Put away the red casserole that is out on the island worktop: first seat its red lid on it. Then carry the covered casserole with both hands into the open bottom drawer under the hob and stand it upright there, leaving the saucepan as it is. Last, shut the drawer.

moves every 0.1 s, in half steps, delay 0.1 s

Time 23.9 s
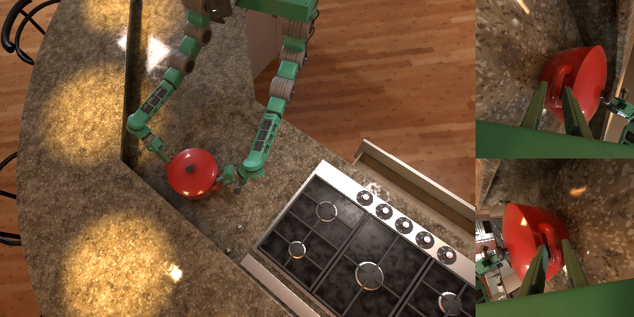C568 R360866385546568443433568528027e383818500 L422866358428569494433432529027e503814449

L489508499
hold
R502504499
hold
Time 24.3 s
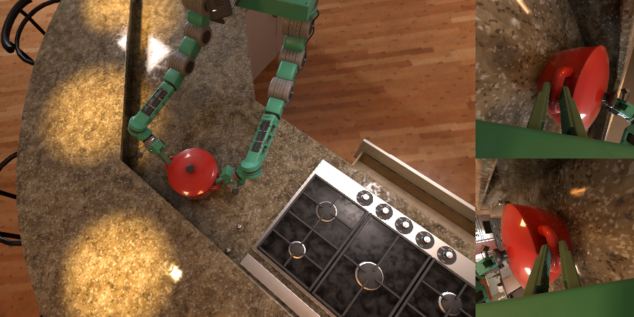C568 R361867384546568443433569529017e383817499 L420868358427569494433432529017e502814448

hold
R502504499501500502500
hold
hold
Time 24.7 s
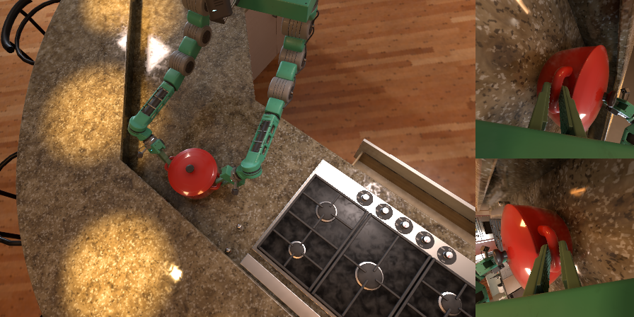C568 R361867384545568443433569529017e383817499 L420868358427568494433432529017e502814448

R504486499 L502482499
R506466500 L501464502
R507436502 L502434506
R506404500 L499402502
R507380504 L500378508
